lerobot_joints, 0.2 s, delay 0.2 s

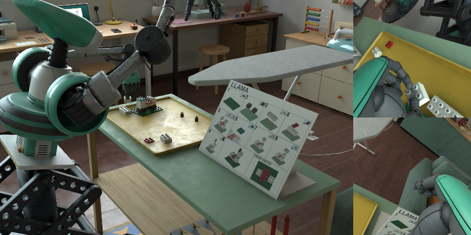R joints 139 16 -67 50 71 -108 35, 600 -131 1264, -1 1 -100, 100 -9 -1, 96, tips 15 -12 123, 21 106 124, 4 106 125, -13 107 122, -28 104 102. L joints 100 64 -84 91 124 -90 -88, 487 262 848, 0 1 -100, 43 90 1, 8, tips 18 -30 107, 18 -62 108, 7 -45 65, -10 -41 58, -22 -41 53. Torso joints 146. Base. Camera -352 -1435 1536, 50 77 -38, 84 -55 0
{"right_j1.pos": 139.3, "right_j2.pos": 16.4, "right_j3.pos": -66.6, "right_j4.pos": 50.4, "right_j5.pos": 70.7, "right_j6.pos": -107.5, "right_j7.pos": 34.9, "right_grip.pos": 100, "right_thumb_x.pos": 15.0, "right_thumb_y.pos": -12.0, "right_thumb_z.pos": 123.1, "right_index_x.pos": 21.1, "right_index_y.pos": 105.6, "right_index_z.pos": 124.2, "right_middle_x.pos": 3.9, "right_middle_y.pos": 106.3, "right_middle_z.pos": 125.3, "right_ring_x.pos": -12.5, "right_ring_y.pos": 106.7, "right_ring_z.pos": 121.6, "right_little_x.pos": -28.1, "right_little_y.pos": 104.4, "right_little_z.pos": 102.2, "left_j1.pos": 99.5, "left_j2.pos": 63.5, "left_j3.pos": -84.1, "left_j4.pos": 90.5, "left_j5.pos": 124.1, "left_j6.pos": -90.3, "left_j7.pos": -88.1, "left_grip.pos": 8, "left_thumb_x.pos": 17.6, "left_thumb_y.pos": -30.4, "left_thumb_z.pos": 106.8, "left_index_x.pos": 18.2, "left_index_y.pos": -62.1, "left_index_z.pos": 108.1, "left_middle_x.pos": 6.8, "left_middle_y.pos": -44.8, "left_middle_z.pos": 65.1, "left_ring_x.pos": -10.4, "left_ring_y.pos": -41.2, "left_ring_z.pos": 58.4, "left_little_x.pos": -21.7, "left_little_y.pos": -41.4, "left_little_z.pos": 52.8, "t1.pos": 145.6, "forward.pos": 0.0, "left.pos": 0.0, "turn_left.pos": 0.0}

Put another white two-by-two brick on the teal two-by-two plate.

{"right_j1.pos": 139.2, "right_j2.pos": 16.6, "right_j3.pos": -66.6, "right_j4.pos": 50.7, "right_j5.pos": 70.8, "right_j6.pos": -107.5, "right_j7.pos": 35.0, "right_grip.pos": 100, "right_thumb_x.pos": 14.9, "right_thumb_y.pos": -12.0, "right_thumb_z.pos": 123.1, "right_index_x.pos": 21.1, "right_index_y.pos": 105.6, "right_index_z.pos": 124.3, "right_middle_x.pos": 3.9, "right_middle_y.pos": 106.3, "right_middle_z.pos": 125.3, "right_ring_x.pos": -12.6, "right_ring_y.pos": 106.7, "right_ring_z.pos": 121.6, "right_little_x.pos": -28.2, "right_little_y.pos": 104.3, "right_little_z.pos": 102.2, "left_j1.pos": 102.4, "left_j2.pos": 63.3, "left_j3.pos": -84.7, "left_j4.pos": 87.9, "left_j5.pos": 123.6, "left_j6.pos": -82.4, "left_j7.pos": -74.7, "left_grip.pos": 0, "left_thumb_x.pos": 17.7, "left_thumb_y.pos": -33.5, "left_thumb_z.pos": 105.4, "left_index_x.pos": 18.8, "left_index_y.pos": -58.4, "left_index_z.pos": 106.6, "left_middle_x.pos": 6.8, "left_middle_y.pos": -44.8, "left_middle_z.pos": 65.0, "left_ring_x.pos": -10.5, "left_ring_y.pos": -41.4, "left_ring_z.pos": 58.4, "left_little_x.pos": -21.4, "left_little_y.pos": -41.4, "left_little_z.pos": 52.7, "t1.pos": 146.2, "forward.pos": 0.1, "left.pos": -0.1, "turn_left.pos": 0.0}
